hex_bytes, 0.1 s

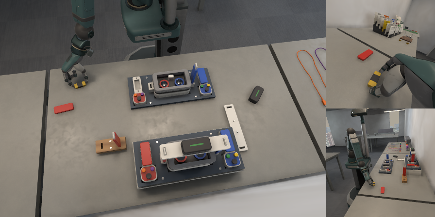R -370 810 469, 17 89 -43, -92 -1 -39, 31, tips 15 13 125, 15 74 125, 6 44 67. Base. Camera 826, 3 92 39, 100 -3 0

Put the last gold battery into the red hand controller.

8088087F983276D774D3A800800800800800800800800800800800800
